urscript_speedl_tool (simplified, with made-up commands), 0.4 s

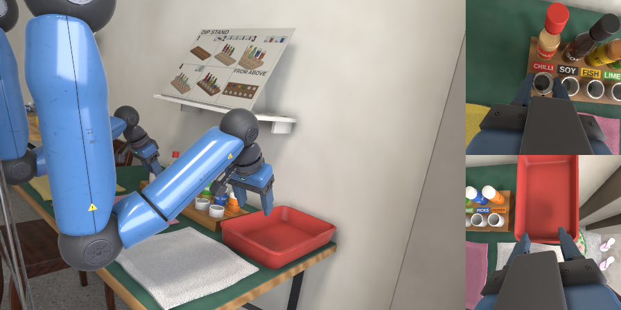R 91 249 741, 31 82 49, 84 0 -54, 59. L -220 313 1103, 40 83 39, 70 0 -71, 42. Base. Camera 384, 3 19 98, 99 -15 0

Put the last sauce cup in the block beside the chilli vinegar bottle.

right: speedl(in_tool([0.000, 0.000, 0.000, 0.00, 0.00, 0.00]), a=5)
right: rq_move(94)
left: speedl(in_tool([-0.004, 0.000, 0.006, 0.00, 0.00, 0.00]), a=5)
left: rq_move(161)
set_base([0.000, 0.000, 0.000])
